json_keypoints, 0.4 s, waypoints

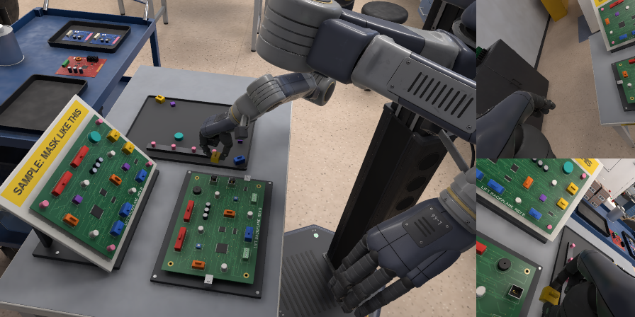R 400 -122 82, 0 -1 -100, 82 -57 0, 10, tips 15 28 125, 15 62 125, 6 44 72, -10 41 64, -21 39 58. L 328 382 308, 0 0 -100, -100 0 0, 96, tips 15 12 123, 21 -106 124, 4 -106 125, -13 -107 122, -28 -104 102. Base. Camera 596 540 751, -26 -66 -70, -94 33 4
{"right": {"points": [400.7, -121.1, 202.0, 388.3, -113.7, 81.9, 412.6, -130.6, 82.0], "thumb": [14.8, 28.2, 124.5], "index": [15.4, 61.9, 125.4], "middle": [6.3, 43.8, 72.4], "ring": [-9.7, 40.8, 64.0], "little": [-21.5, 39.3, 58.4]}, "left": {"points": [328.5, 381.9, 427.5, 270.2, 382.1, 307.7, 386.2, 382.1, 307.4], "thumb": [15.1, 12.0, 123.1], "index": [21.1, -105.7, 124.2], "middle": [4.0, -106.2, 125.3], "ring": [-12.5, -106.9, 121.5], "little": [-28.1, -104.4, 102.2]}, "base": [0.0, 0.0, 0.000]}

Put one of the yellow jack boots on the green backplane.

{"right": {"points": [419.6, -80.9, 184.3, 407.0, -74.5, 64.4, 431.4, -87.3, 64.3], "thumb": [15.0, 29.4, 124.3], "index": [15.5, 60.6, 125.7], "middle": [6.1, 43.4, 72.8], "ring": [-9.8, 40.9, 63.9], "little": [-21.3, 39.3, 58.4]}, "left": {"points": [328.6, 382.2, 427.4, 270.3, 382.4, 307.5, 386.3, 382.4, 307.3]}}
